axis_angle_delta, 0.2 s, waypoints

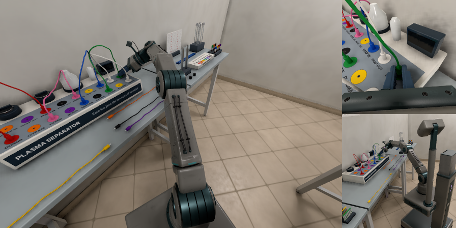R 754 20 104, 23 83 -51, 96 -28 -1, 12. Base. Camera -4 110 451, 64 -35 -69, -49 -87 0

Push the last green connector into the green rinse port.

position: 0.0 0.0 0.1; rotation: -0.61 0.77 -0.20 0.1; gripper: 0.0
base: 0.0 0.0 0.0
